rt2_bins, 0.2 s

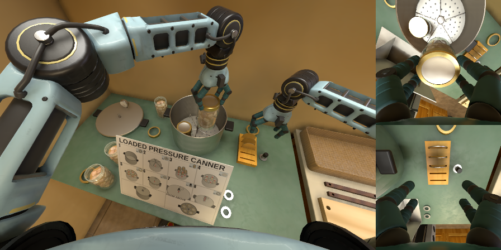R 450 -316 222, 0 0 -100, -28 -96 0, 79, tips 18 -47 131, 19 47 131, -19 47 131, -19 -47 131. L 487 -79 348, -1 1 -100, 34 -94 -1, 59, tips 20 37 130, 19 -38 131, -19 -39 131, -19 38 131. Base. Head 0 53. Camera 130 -4 683, 60 0 -80, 0 -100 0

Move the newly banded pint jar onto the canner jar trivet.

0 128 128 128 128 128 128 74 128 128 128 128 128 128 128 128 128 128 128 128 128 128 127 128 128 128 154 128 128 128 128 128 128 128 128 128 128 128 128 128 128 128 128 128
